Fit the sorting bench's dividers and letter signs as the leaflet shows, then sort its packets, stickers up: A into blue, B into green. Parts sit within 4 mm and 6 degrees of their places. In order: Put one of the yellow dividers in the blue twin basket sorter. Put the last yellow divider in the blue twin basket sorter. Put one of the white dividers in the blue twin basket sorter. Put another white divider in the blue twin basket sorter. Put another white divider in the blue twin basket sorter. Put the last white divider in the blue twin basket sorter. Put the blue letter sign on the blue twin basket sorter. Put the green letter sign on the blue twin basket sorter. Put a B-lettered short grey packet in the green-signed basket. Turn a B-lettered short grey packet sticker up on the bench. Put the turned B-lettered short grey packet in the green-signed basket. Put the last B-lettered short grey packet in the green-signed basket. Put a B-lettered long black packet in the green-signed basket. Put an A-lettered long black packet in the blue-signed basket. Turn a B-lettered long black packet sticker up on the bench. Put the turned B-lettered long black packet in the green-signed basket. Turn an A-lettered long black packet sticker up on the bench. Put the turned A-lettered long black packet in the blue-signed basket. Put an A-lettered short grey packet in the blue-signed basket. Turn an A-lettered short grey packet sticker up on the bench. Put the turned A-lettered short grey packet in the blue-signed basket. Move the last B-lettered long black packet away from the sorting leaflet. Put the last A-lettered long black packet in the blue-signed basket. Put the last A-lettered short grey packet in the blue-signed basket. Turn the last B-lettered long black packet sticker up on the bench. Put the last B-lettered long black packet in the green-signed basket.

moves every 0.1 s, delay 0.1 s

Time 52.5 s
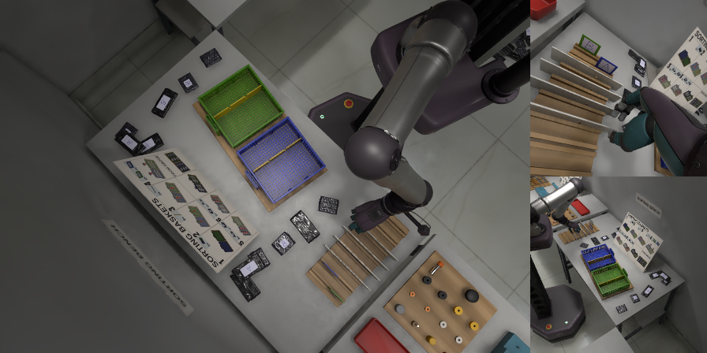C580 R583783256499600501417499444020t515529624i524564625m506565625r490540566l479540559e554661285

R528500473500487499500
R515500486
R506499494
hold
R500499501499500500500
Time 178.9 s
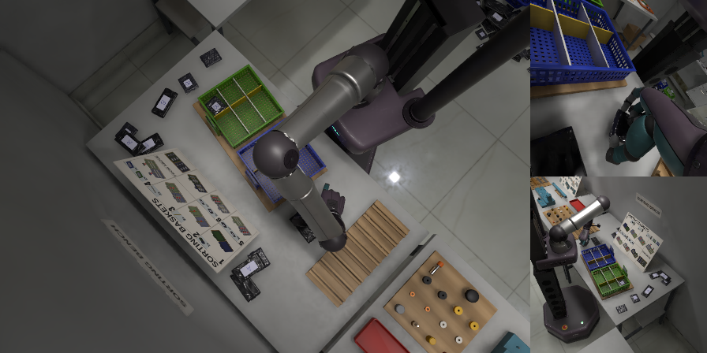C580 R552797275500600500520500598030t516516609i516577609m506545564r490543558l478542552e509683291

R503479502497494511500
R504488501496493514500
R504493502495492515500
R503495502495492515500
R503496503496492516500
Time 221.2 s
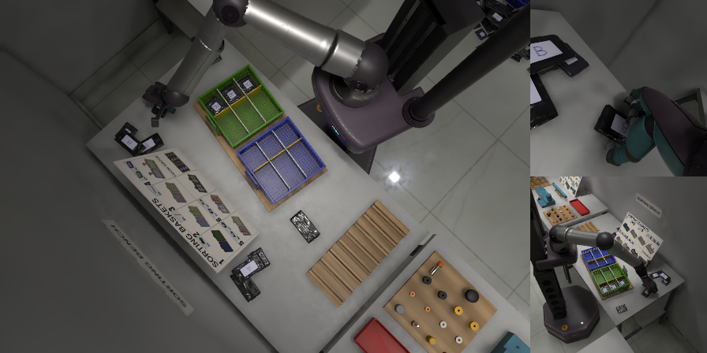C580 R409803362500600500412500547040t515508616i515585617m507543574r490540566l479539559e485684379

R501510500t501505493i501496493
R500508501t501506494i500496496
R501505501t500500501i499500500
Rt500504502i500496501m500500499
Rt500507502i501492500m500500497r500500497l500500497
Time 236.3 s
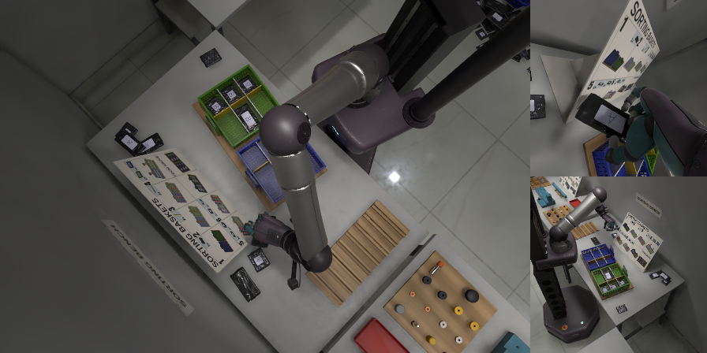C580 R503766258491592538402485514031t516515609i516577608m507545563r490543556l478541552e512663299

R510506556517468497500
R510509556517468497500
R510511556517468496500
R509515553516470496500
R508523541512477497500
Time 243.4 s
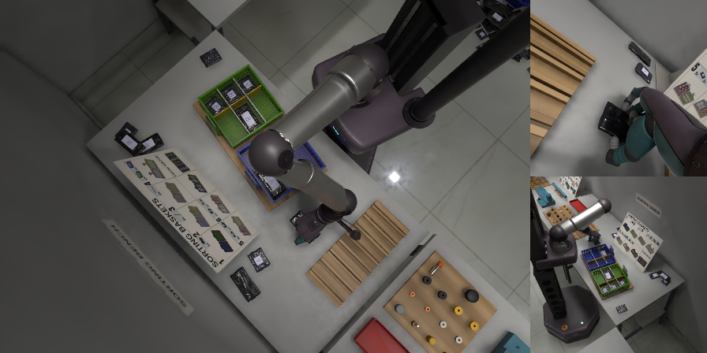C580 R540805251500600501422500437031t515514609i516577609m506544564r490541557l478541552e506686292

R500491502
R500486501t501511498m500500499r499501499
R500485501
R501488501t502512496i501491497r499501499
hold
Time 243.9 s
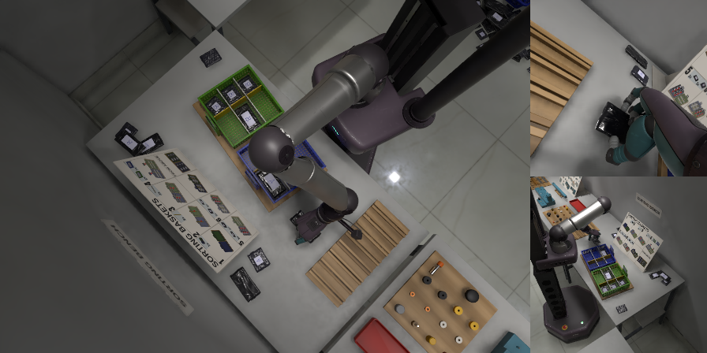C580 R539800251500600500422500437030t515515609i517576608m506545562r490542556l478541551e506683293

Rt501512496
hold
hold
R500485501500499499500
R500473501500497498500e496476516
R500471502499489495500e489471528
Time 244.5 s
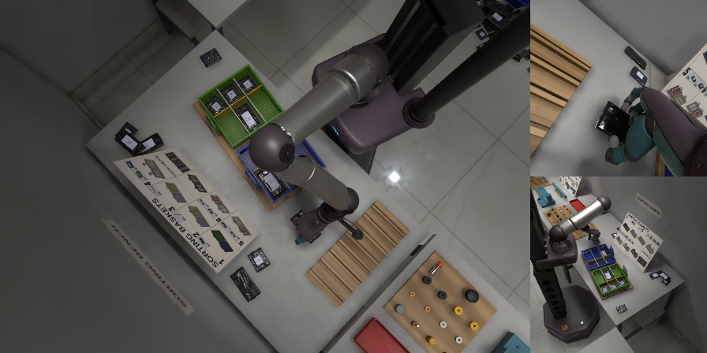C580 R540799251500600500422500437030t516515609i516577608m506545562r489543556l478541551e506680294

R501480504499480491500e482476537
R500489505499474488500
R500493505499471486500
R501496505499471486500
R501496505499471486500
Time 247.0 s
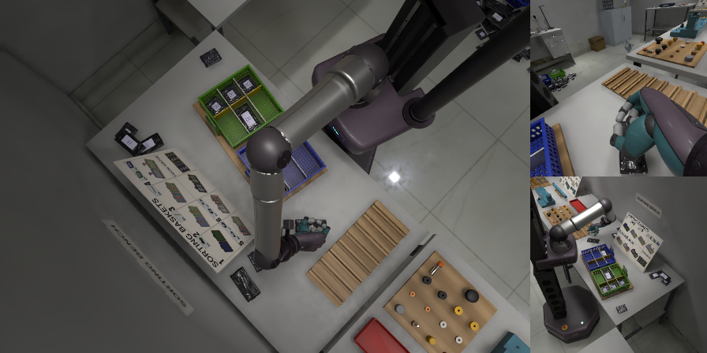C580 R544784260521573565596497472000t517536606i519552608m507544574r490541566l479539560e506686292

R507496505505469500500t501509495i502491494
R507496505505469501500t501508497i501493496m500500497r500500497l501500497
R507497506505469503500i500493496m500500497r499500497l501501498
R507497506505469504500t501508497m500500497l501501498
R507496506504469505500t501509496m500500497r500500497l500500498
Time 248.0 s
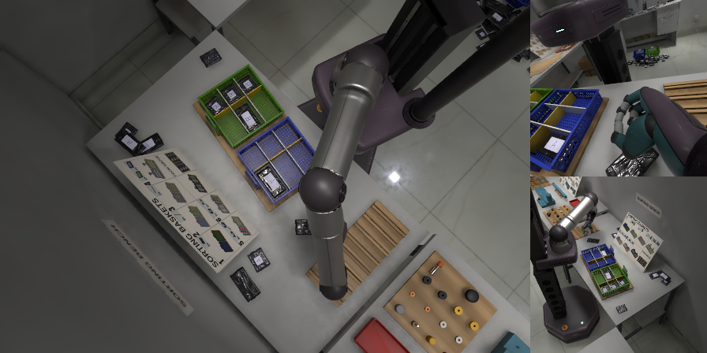C580 R547781264448560560578504563000t518539605i521549607m507544565r490541558l479540553e536689273

R506497508502471511500l500501499
R506497509501471512500m500501499r499501499
R506498510501471512500r499501499
R505498510501471513500
R505498509501471513500r500501500
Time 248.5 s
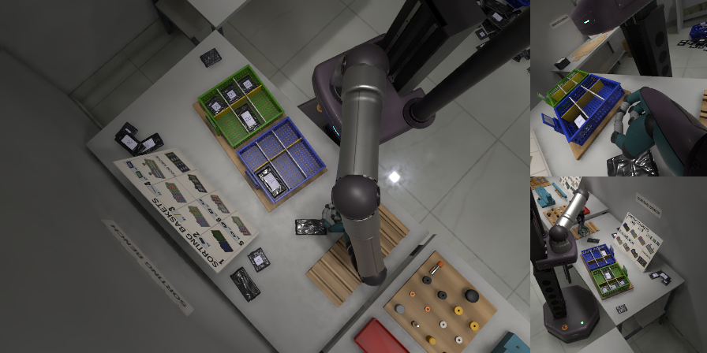C580 R548780267417547531541512591000t518539605i521549607m507545563r490542556l478542551e553686269

R504498509501472513500
R504498509501472513500
R504498510501472513500
R503498510500471513500
R503498510500471513500
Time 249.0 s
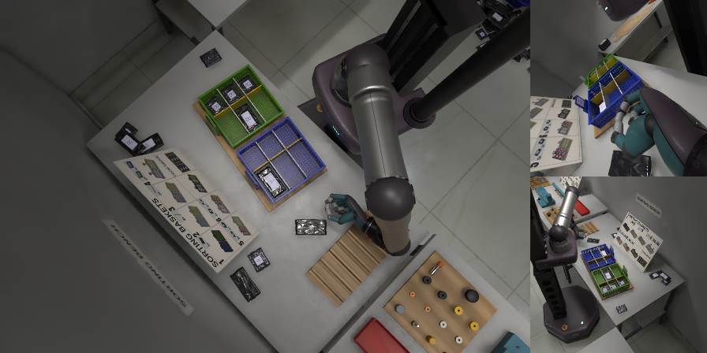C580 R549779269404528491495514599000t518539605i521549607m507545562r490543556l478542551e570685268

R502498510501471513500
R502498510501472513500
R501498510501472513500
R500499509500473513500
R500506508501476511500
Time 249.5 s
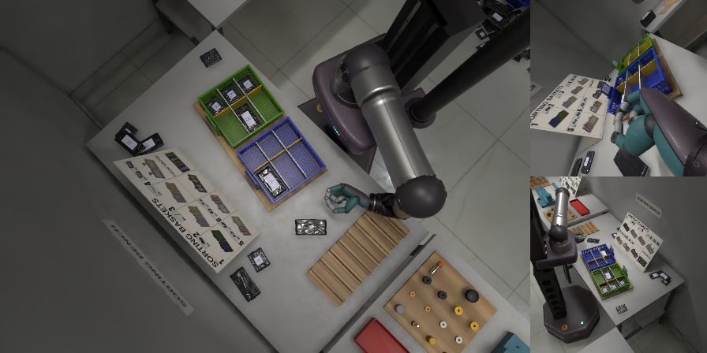C580 R551777271414509450450508587000t518540605i521549607m507545562r490543556l478542551e588689270

R499513506501482508500
R499519504500489505500
R500521502
R500515501
hold
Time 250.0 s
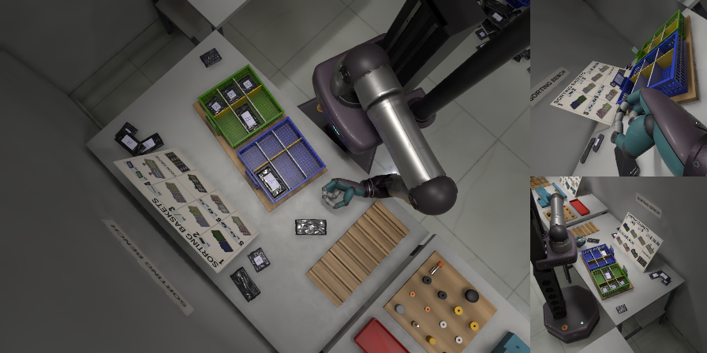C580 R551783272429500430430500571000t518540605i521549607m507545562r490543556l478542551e598701272

hold
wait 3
R499500501
R499501501
hold
hold
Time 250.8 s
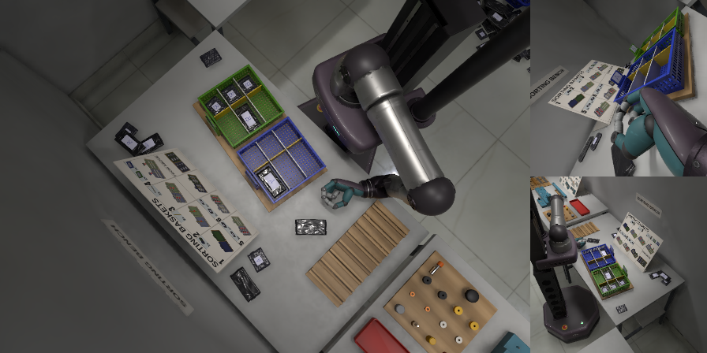C580 R551785272429500430430500571000t518540605i521549607m507545562r490543556l478542551e598703272

hold
R500488500501500499500
R500479500501501497500
R499478496505505489500
R498486492508509479500
R498494488511512471500
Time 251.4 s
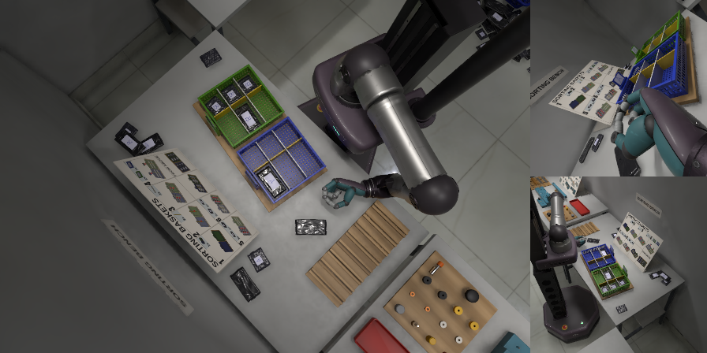C580 R551779272427508432432503573000t518540605i521549607m507545562r490543556l478542551e593690272

R497500486512513468500
R496503486513514467500t501506497i500496497m500499503r500499502l500499501
R495504486513514467500t500500499i499502500m500498507r500499504l501499503
R495504485513513467500t500495501i498510501m500500508r500498508l501497506
R495504485513513467500t500496501i498508501m500501507r500499505l501498507
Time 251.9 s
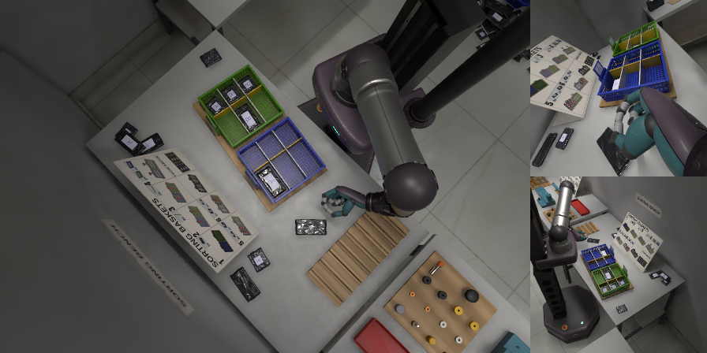C580 R550781267429551452452515586000t518539605i521550606m507544566r490542558l478541552e571672273

R494505485513513467500t500489501i498513501m500500506
R494505486513513467500t500495500i499506500r500500502
R493506486513513467500t499486501i498515500l500500501e433506515
R493506486513513467500t500495501i499506500r500500502
R492507486512513468500t498485503i497515502
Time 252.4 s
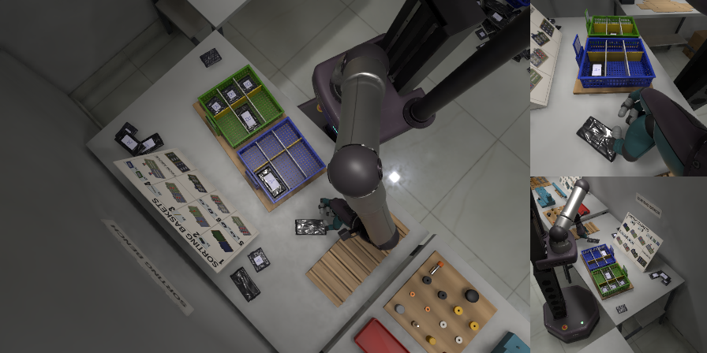C580 R548785261458588478478513597011t517529607i518566608m507543575r490541564l479539559e542666279

R493507487511512470500t499495500i499504500r500499501
R494506491509510475500t498489506i499513510
R496505494507507482500t498491508i499509509
R498503497504504490500
hold
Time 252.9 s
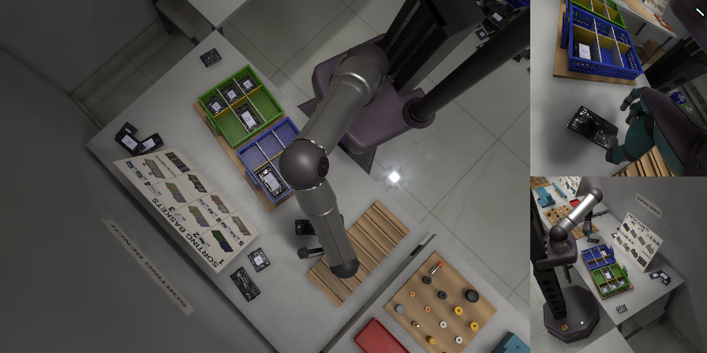C580 R547789256496600499499501600036t515513613i515584617m507543575r490540566l479539559e521676284

Rt500499501
hold
hold
R494504501
R487510500
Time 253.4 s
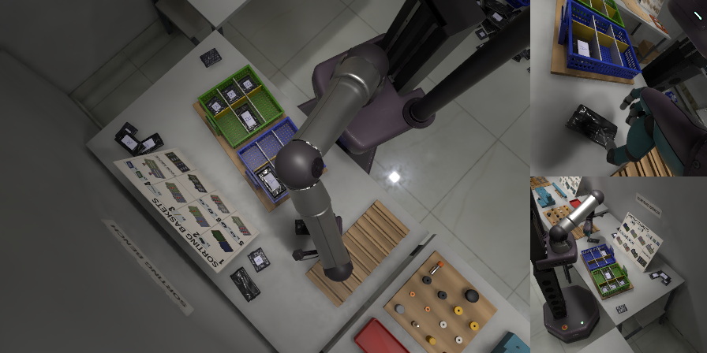C580 R547789256500600500500500600041t515509617i515586618m507543575r490540566l479539559e520678284

R479518499
R477522498
R481525499
R488525500
R494522501
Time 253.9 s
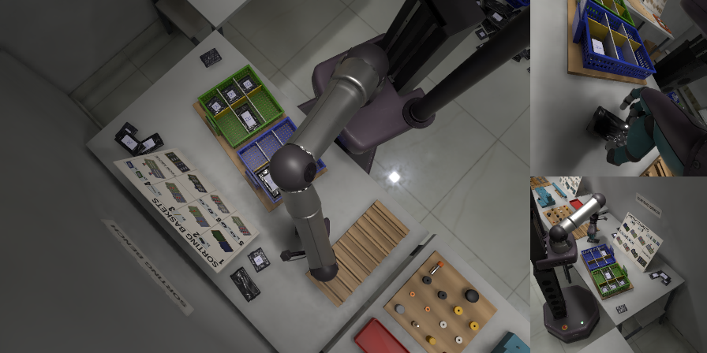C580 R538799255500600500500500600041t515509617i515586618m507543575r490540566l479539559e517685283

R498517501
R500511501
R501508501t500502497i500495493
R501510501t501505493i500494493
R501511502t501505493i501494493
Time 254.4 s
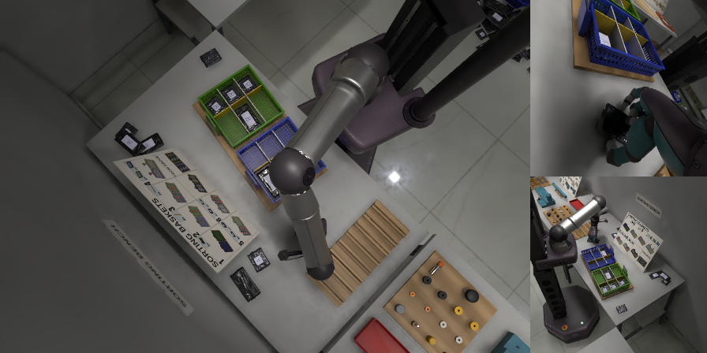C580 R537803254500600499500501600038t515510614i515582614m507543575r490540566l479539559e517688282

R501509504t501506494i501496495
R500506503t500500501i500500501
Rt500503502i500496501m500500498r500500499l500500499
R500504502t500506502i501492501m500500497r500500497l501500498
Rt500510501i501490499m500500497l501501497
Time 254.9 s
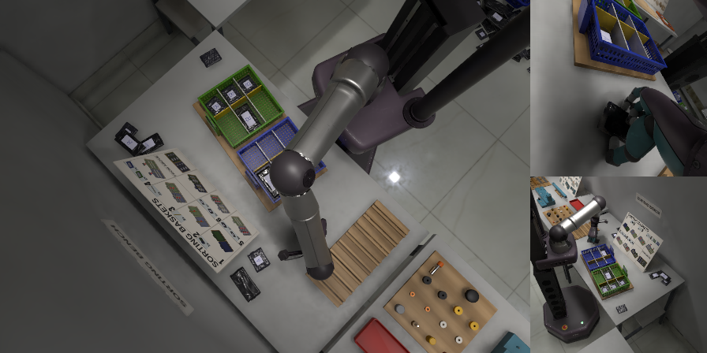C580 R537805255499600500500500600032t515514609i516579609m507543574r490540565l478539559e517689282

Rt501510501m500500497r500500497
Rt501511499i501490497m500500497r500500497l501500497
Rm500500497r500500497l500500498
hold
Rm500500497r500501497l500500498
hold
Rm500500497r500501497l500501498
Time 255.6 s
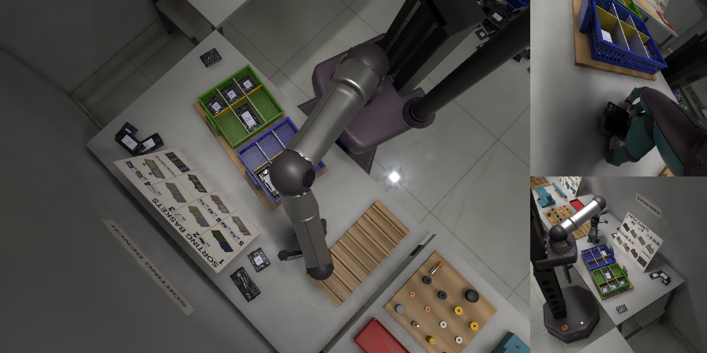C580 R537805254499600500500500600031t515515608i516578608m507544568r490540560l479540554e517689282

hold
R501503503t502510499m500500497r500501499l500501499
R501502503
hold
Rm500501499r499501499l500501499
R501501502
R501500502
R501498502
R501495502
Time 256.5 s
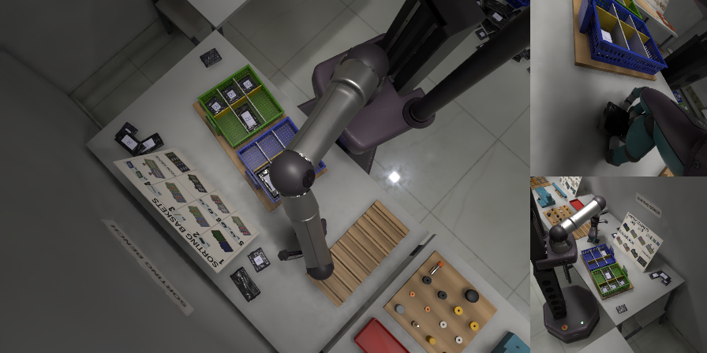C580 R537805254500600500500500600032t515515608i516578608m507545563r490542556l478542551e517689282

R500491502
R500486502
R500484501
R501488501
hold
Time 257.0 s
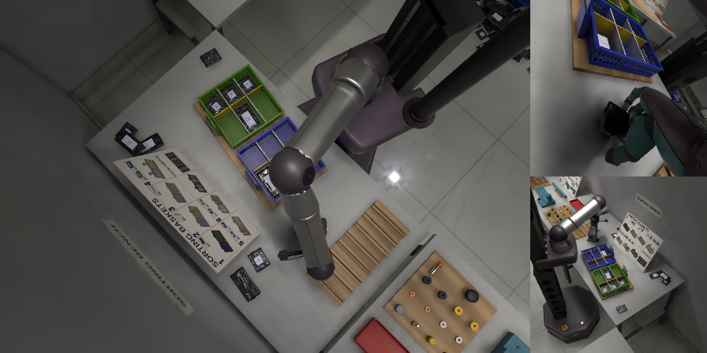C580 R537801255500600500500500600032t516515609i516578608m507545563r490542556l478542551e517686283

hold
hold
R501485501
R502471503499499503500
R505468506495495511500
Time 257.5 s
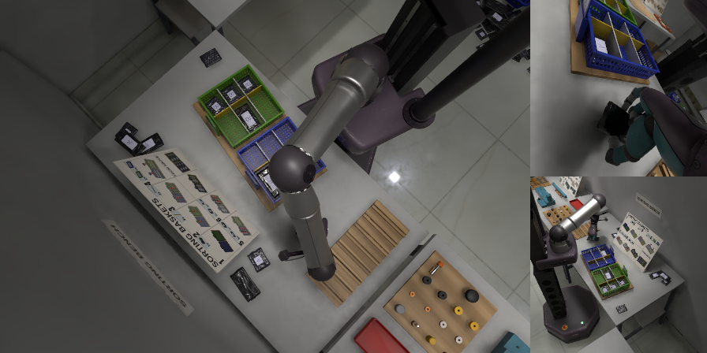C580 R538797255499600500500500600032t516515609i516578608m507545563r490542556l478542551e517685283

R509476511492492520500
R513484513490489525500
R513488514489489527500
R513490514489489528500
R512491514489489528500
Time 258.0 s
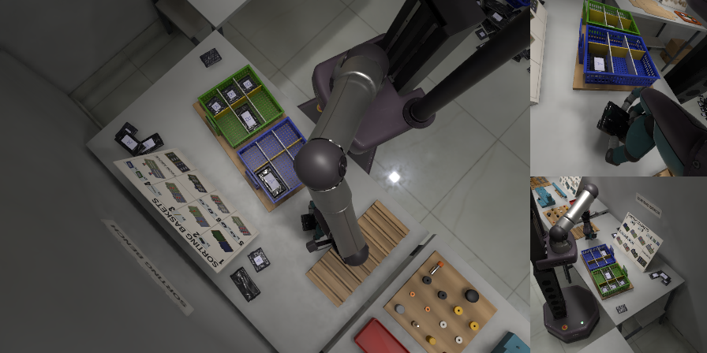C580 R541788259465592483483512598031t516515609i516578608m507545563r490542556l478542551e534667281

R512492514489488528500
R512492515489488528500
R512492515488489528500e556508485
R512493514488489528500
R511493514489489527500
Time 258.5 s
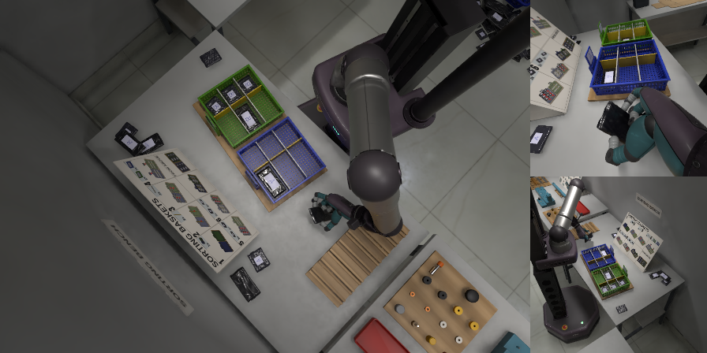C580 R545784264438568462462516591031t516515609i516578608m507545563r490542556l478542551e555666276

R510494514489489528500
R510494514489489528500
R509494514489488528500
R509494514489488528500
R508495514489489527500
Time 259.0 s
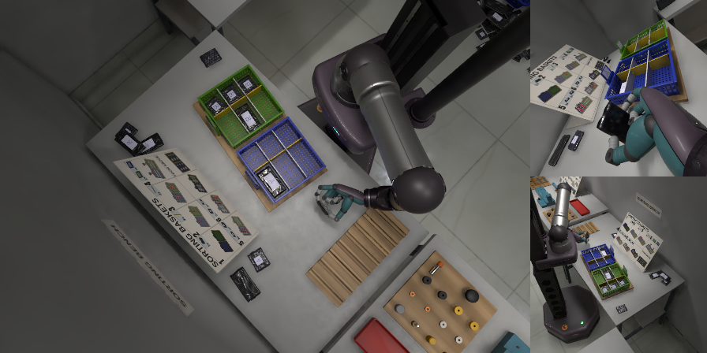C580 R549779269425526439438508578031t516515609i516578608m507545563r490542556l478542551e585682272

R507502512490491523500
R505510509492493518500
R502518506495495511500
R501521503
R500515502
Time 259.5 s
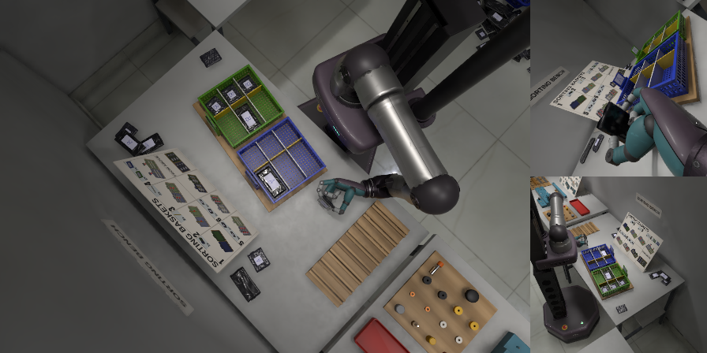C580 R551782272429500430430500571031t516515609i516578608m507545563r490542556l478542551e598698272

R500507501
hold
hold
R505502506
R511504512
R519506520e510512504
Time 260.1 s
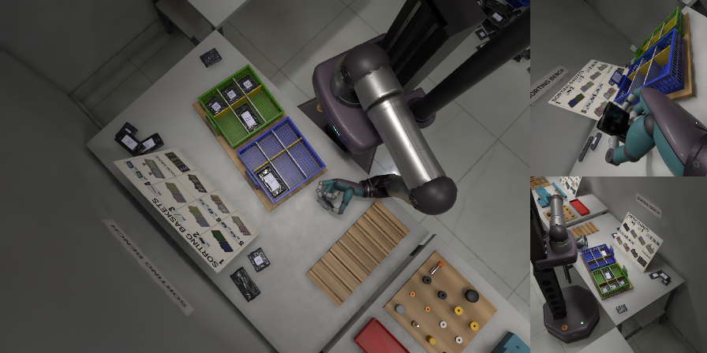C580 R551785273429500430430500571031t516515609i516578608m507545563r490542556l478542551e600703272

R525507525
R528507528
R529507529t500508499i501493499r500501500
R529506530t499502500i500498500r500501500
R530505530t499498501i500501501r500499500
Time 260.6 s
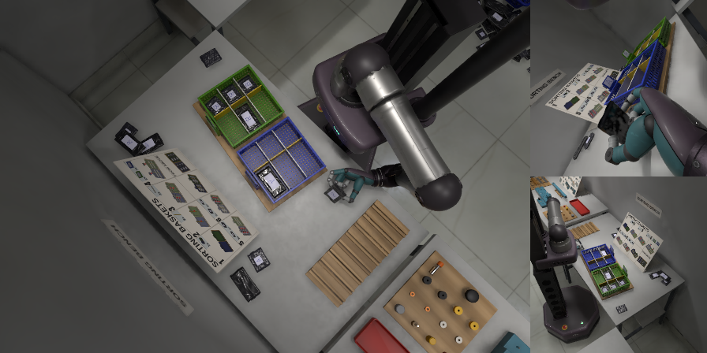C580 R562788283429500429429500571030t516516609i516577609m507545563r490542556l478542551e606708275

R531501532t499496505i499504505r500499500
R531498532501501499500t500493508i499506508
R524490525509501491500i500505507m500499505r500499504l500498504
R515484515517500483500i500503504m500498507l500499503
R504484505523500475500t500499501m500499509r500499507l501498506e463448481
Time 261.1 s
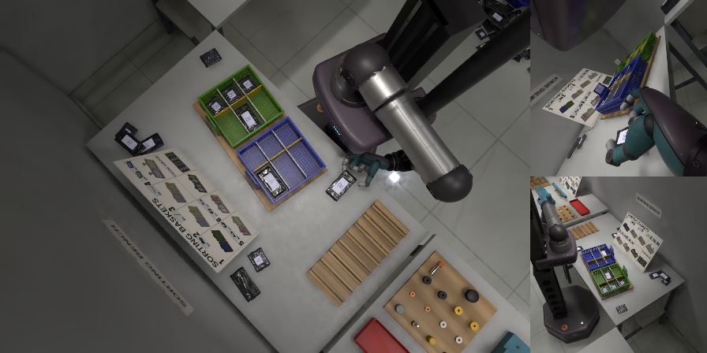C580 R576788297429509430430500571040t515509617i515584617m507544565r490541558l478540553e613706279

R497490500526500472500
R493495496528500471500m500501504r500500504l501499504
R491497494528500471500r500500502
R490499493528500471500r500500502l500500502
R489500493528500471500m499500501
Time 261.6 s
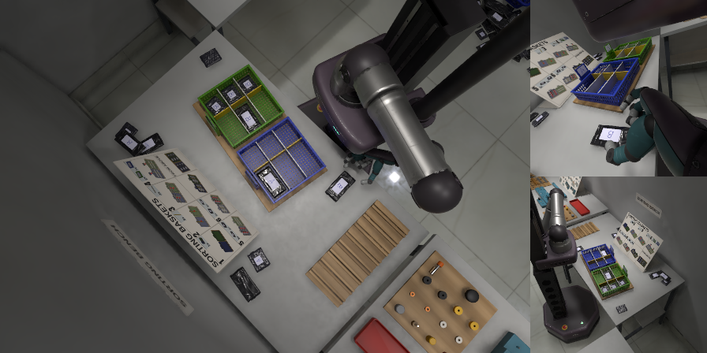C580 R576786297442558443430500571041t515509617i515585618m507544573r490540565l479539559e592688272

R489501493528500471500
R489501492528500471500m500500501e405476510
R490501492528500472500e407486515
R490502492526500473500
R492502494521500477500
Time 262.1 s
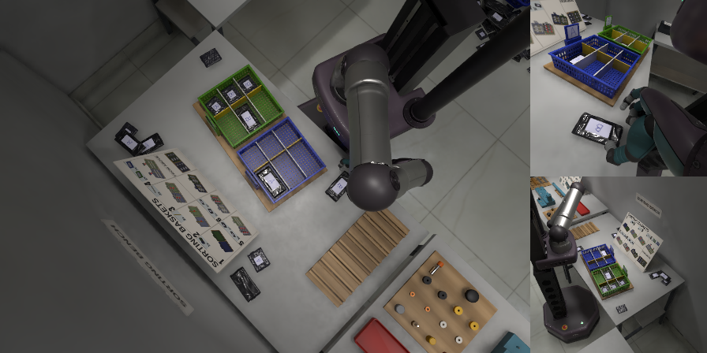C580 R573788295477595478430500571041t515508617i515585618m506544574r490540566l478539560e552674273

R494502495515499483500
R497501498509499490500
hold
hold
hold
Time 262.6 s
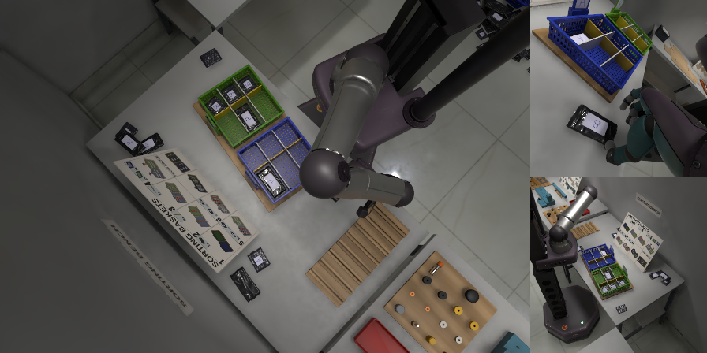C580 R571789294500600500430500571041t515508617i515585618m506544574r490540566l478539560e532674279

R496506497
R492512492500499501500
R487518486500498501500
R485522483
R487525487499498500500
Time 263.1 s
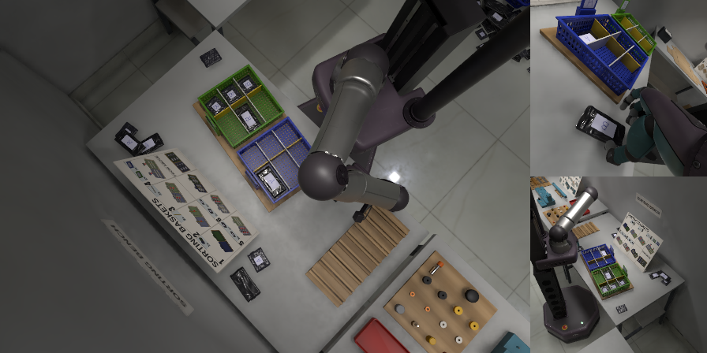C580 R568793290500600501429499570041t515508617i515585618m506544574r490540566l478539560e532677278

R492525492
R496521497
R499516499
R500512501500500500500
R501509502t500503497i500496493
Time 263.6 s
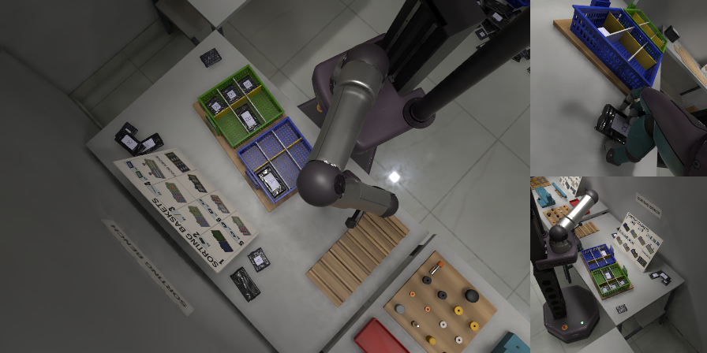C580 R565803287500600500428500569040t515509617i515585618m506544574r490540566l478539560e532684275

R500510502t500505493i500495493
R500511502t500505493i501495493
R499509503t500505494i501496496
R499506502t500500501i500499500
Rt500503502i500496501m500500499r500500499l501500499
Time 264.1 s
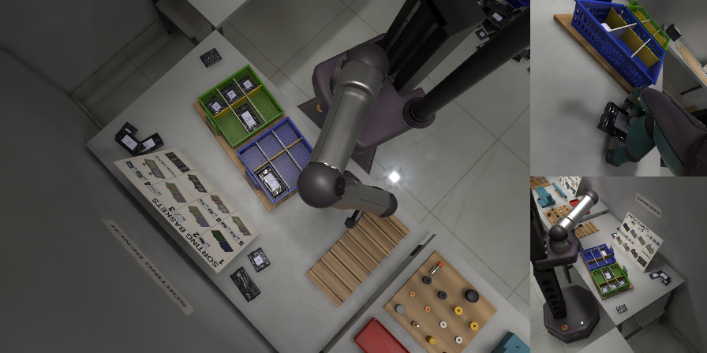C580 R565805287500600500428500569032t515514608i516580608m506544574r490540566l478539560e532686275

Rt500507502i501492500m500500497r500500497l501500497
R500505501t500510501i501490499
R500505501m500500497r500500497l501500497
Rt501511499i502490497m500500497r500500497l501500497
Rm500500497
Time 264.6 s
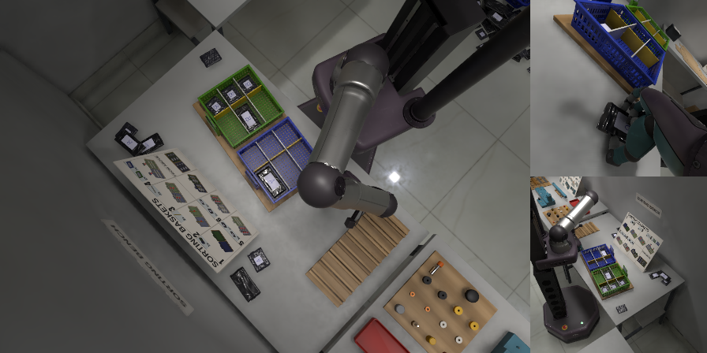C580 R565805287500600500428500569032t515514609i516578609m506544571r490540562l479539556e532686275

Rm500500497r500500497l500500498
Rm500500497l500500498
Ri501491498m500500497r500501497
hold
R500503502m500500497r500501498l500501499
hold
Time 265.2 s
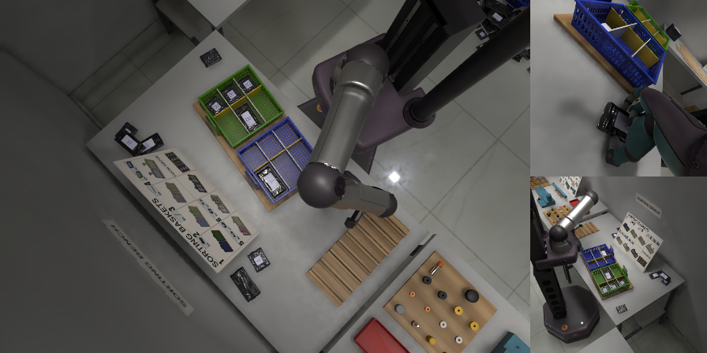C580 R565805287500600500428501569031t515514608i516578608m506544566r490541558l479539553e532686275

R500502502
Rm500501499r499501499l500501499
R500501502
hold
R499500502
R499498502e497502501
R500495502
R500491501
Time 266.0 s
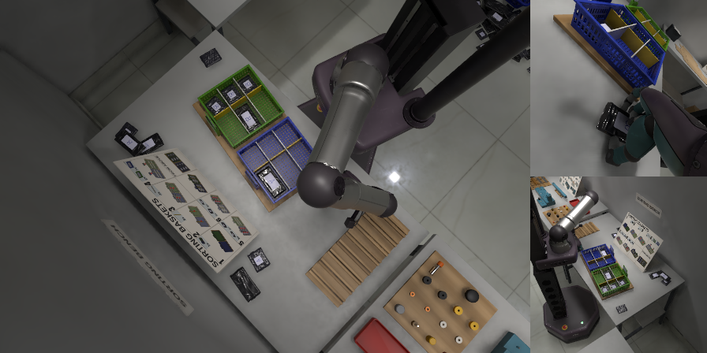C580 R565805287500600500428500569032t515514609i516578608m506545563r490542556l478541551e531686275

R500487501
R500485501
R501489502t501512496i501491497r500501499l500501499
hold
R500498501
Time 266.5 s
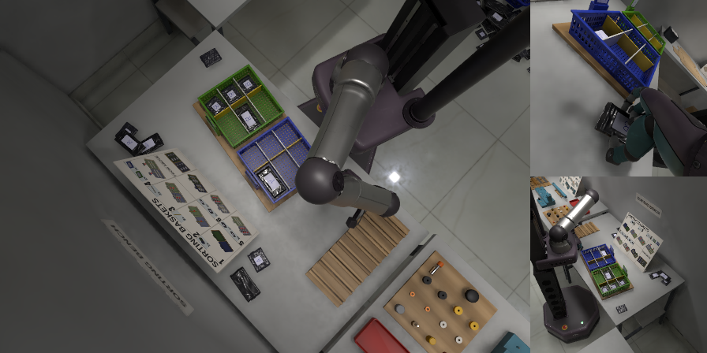C580 R565800287500600500428500569030t516515609i516577608m506545563r490542556l478541551e531682277

hold
hold
R500485501
R498471501500501501500
R487459503500505503500
R471458506500511505500
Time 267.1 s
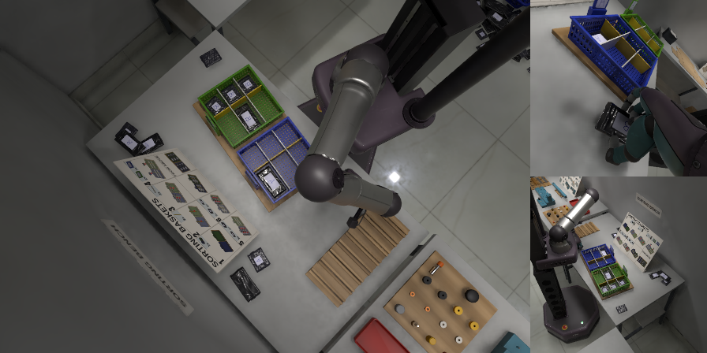C580 R565795287500600500428500569031t516515609i516577608m506545563r490543556l478542550e530678278

R453464509501517508500
R439473511501522510500e469473536
R432479512501525512500e470479536
R429481512501526513500e473481535
R429481512501526513500e478483534
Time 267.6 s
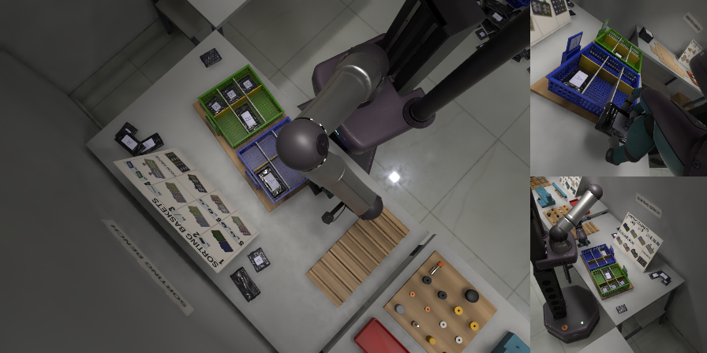C580 R544781290488599503449492586031t516515609i516577608m506545563r490543556l478542550e519664293

R430481513501526513500
R431481517501528514500
R433482522501529515500
R436484530501531516500
R442487537502531516500
